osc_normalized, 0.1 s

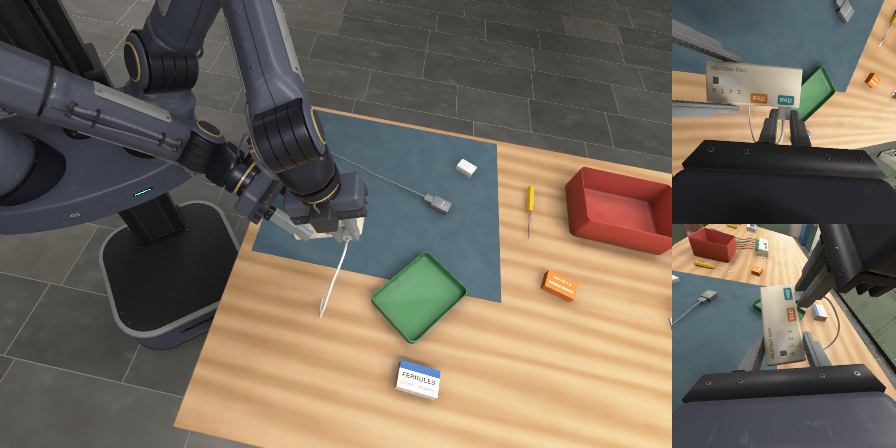R 482 315 128, 74 55 -39, 67 -67 31, 54. L 550 346 169, 21 32 -92, 51 77 38, 17. Camera 800 150 708, -43 30 -85, 48 87 6

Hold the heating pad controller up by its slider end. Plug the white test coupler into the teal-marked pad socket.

[-0.013, 0.011, -0.001, -0.013, -0.002, 0.024, 0.24, 0.005, -0.011, 0.011, -0.002, -0.010, -0.019, 1.00]
